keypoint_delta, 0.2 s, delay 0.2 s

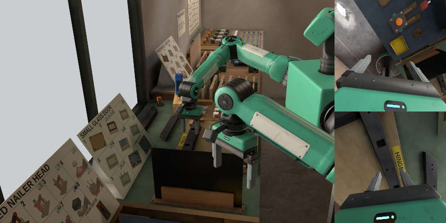R 65 769 1490, 0 100 0, -93 0 37, 54. L 139 513 752, 1 100 0, -56 0 83, 110. Base. Camera 821, -2 41 91, 100 6 0

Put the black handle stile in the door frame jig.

R476478528479499469521499527 L500500500
